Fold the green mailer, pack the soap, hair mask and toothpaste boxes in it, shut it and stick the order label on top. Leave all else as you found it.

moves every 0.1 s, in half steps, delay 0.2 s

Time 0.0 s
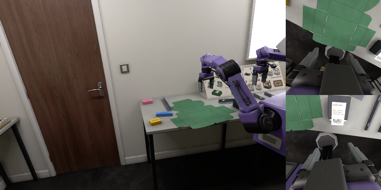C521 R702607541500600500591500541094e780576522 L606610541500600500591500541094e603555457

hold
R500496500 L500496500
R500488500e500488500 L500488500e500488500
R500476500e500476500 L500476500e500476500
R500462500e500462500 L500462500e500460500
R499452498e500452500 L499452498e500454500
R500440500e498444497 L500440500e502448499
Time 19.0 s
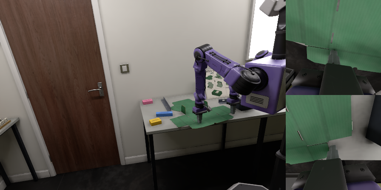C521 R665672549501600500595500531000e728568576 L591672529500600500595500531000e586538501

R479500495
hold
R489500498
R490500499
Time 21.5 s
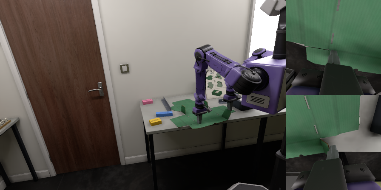C521 R654659545501600500595499531000e719562576 L591672529499600500595501530000e587538501

R427540477e427538484 Le499510506
R444558482e441550484 Le498508504
R461566488e457550486
R479558495
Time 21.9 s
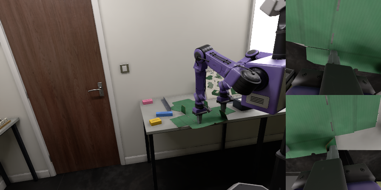C521 R640661541501600500595499531000e705565574 L591672529499600500595500530000e586538501

R493544500
R499526503
R501514502
hold
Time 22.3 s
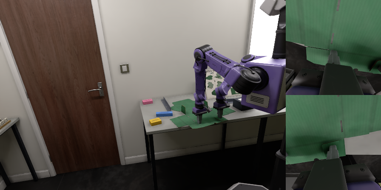C521 R634670539500600500595500530000e698572572 L591672529499600500595500530000e586538501

hold
L487498480
L466484460
L426480448
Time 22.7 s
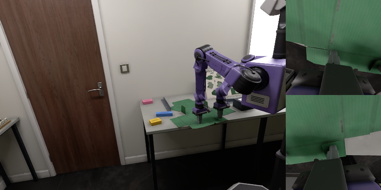C521 R634670539500600500595500530000e698572572 L591672529499600500595501530000e586538501

L400484456
L391500463
L399512469
L432526481
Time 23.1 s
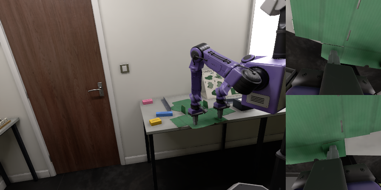C521 R634670539500600500595500531000e698572572 L576669520500600500595500530000e575535492

L464534490
L493528500
L505516504
L514506507
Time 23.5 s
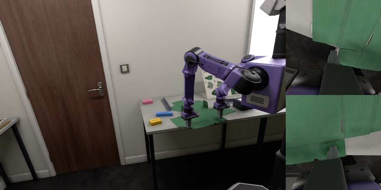C521 R634670539500600500595500531000e698572572 L568674517500600500595500530000e569540489

L519502507
L516502506
hold
hold
